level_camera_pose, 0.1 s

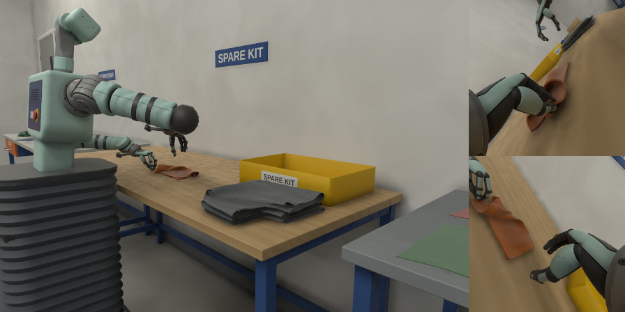R -237 213 1436, 7 99 16, 43 -17 89, 47, tips 13 9 104, 18 69 105, 4 69 105. L -405 324 1648, 45 88 -17, -82 48 30, 0, tips 13 -32 105, 18 -41 105, 3 -41 105. Base. Camera 349, 0 16 99, 100 0 0
R441553609507599516543483589047t500500500i500500500m500500500 L399581662545588483418548530000t500500500i500500500m500500500 B500500500

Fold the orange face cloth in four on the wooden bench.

Rt500499500 L399577662544589486415546524000t504466480i496524486m502511494
